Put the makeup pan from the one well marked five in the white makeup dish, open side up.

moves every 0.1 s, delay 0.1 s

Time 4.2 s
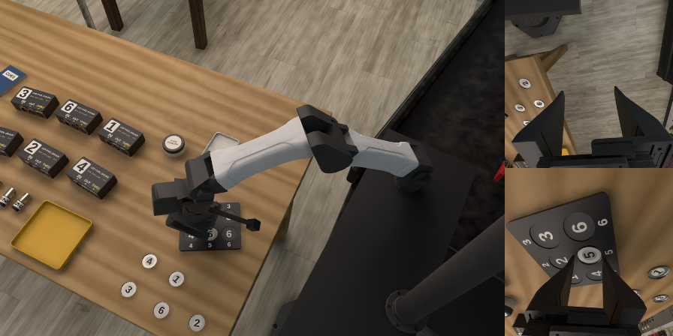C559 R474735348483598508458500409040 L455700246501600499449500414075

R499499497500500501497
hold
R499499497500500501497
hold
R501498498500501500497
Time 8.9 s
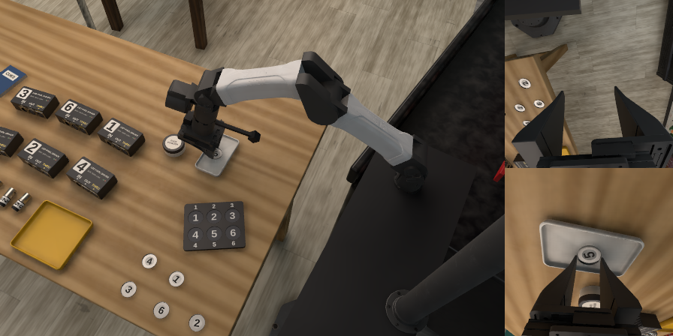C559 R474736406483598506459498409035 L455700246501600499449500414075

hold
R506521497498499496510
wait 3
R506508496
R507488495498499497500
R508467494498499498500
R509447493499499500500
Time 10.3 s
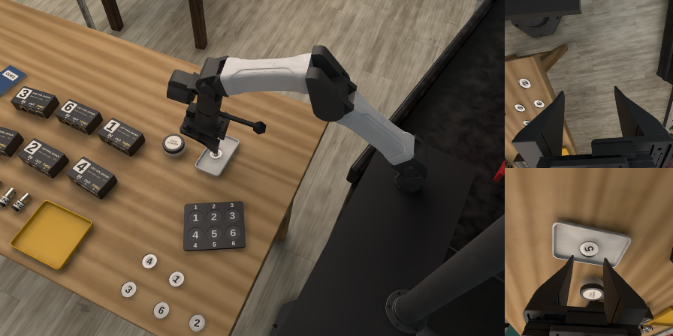C559 R478723405484599505459498409045 L455700246501600499449500414075

hold
hold
hold
hold
R506494498
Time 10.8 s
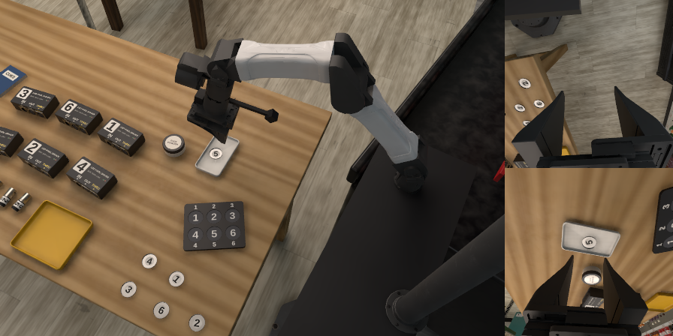C559 R485713404484599505459498409045 L455700246501600499449500414075

hold
hold
hold
R504492498499499500500
hold
hold
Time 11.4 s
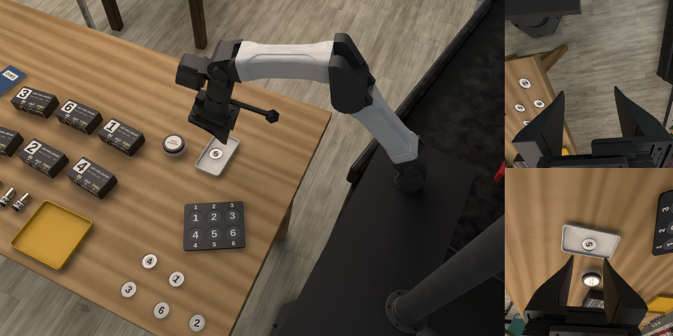C559 R485714404485599505459499409045 L455700246501600499449500414075

hold
hold
hold
hold
hold
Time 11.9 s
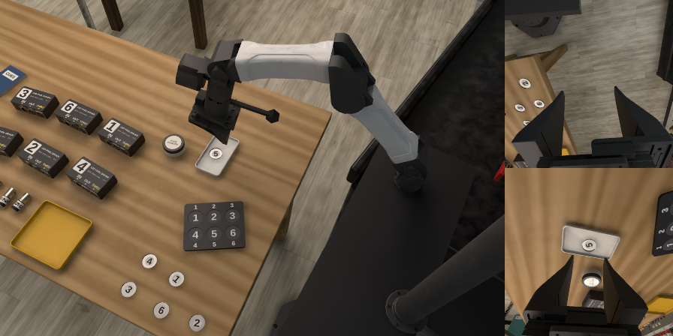C559 R486714404486599505459499409045 L455700246501600499449500414075

done
